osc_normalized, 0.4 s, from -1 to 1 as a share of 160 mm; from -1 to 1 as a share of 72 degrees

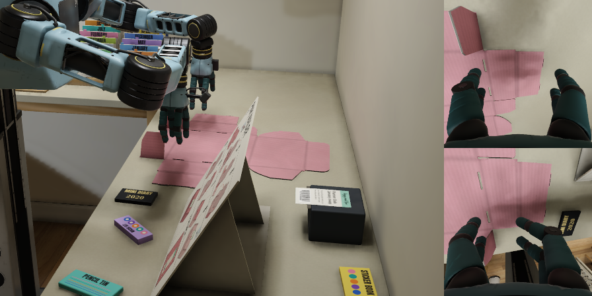R 366 -40 90, -3 -15 -99, -20 -97 15, 54, tips 19 -66 130, 19 4 129, -19 4 129, -19 -66 131. L 437 312 91, 2 15 -99, 19 97 15, 112, tips 19 66 131, 19 -67 131, -19 -66 131, -19 66 131. Base. Camera 451 -1452 655, 3 92 -39, 100 -2 3

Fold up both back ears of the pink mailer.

[0.351, -0.378, -0.109, 0.000, 0.000, 0.000, 0.02, 0.000, 0.000, 0.000, 0.000, 0.000, 0.000, 0.000, 0.000, 0.000, 0.000, 0.000, 0.000, 0.472, 0.212, -0.107, 0.000, 0.000, 0.000, -1.00, 0.000, 0.000, 0.000, 0.000, 0.000, 0.000, 0.000, 0.000, 0.000, 0.000, 0.000, 0.000, 0.000, 0.000, 0.000]
